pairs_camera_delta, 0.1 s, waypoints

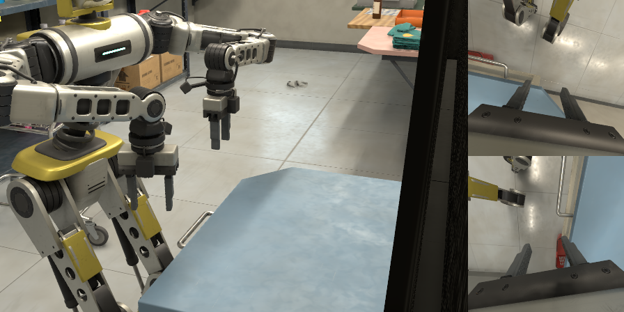R -166 96 1181, 1 92 38, 100 1 -6, 60. L -33 -40 1460, 0 92 38, 33 -36 87, 59. Camera 1412, 0 -93 -38

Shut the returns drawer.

R: position x=-7 y=-1 z=-9 rotation rx=-0.3 ry=-2.2 rz=-0.4 | L: position x=+0 y=+1 z=+0 rotation rx=-0.1 ry=+0.2 rz=-0.2
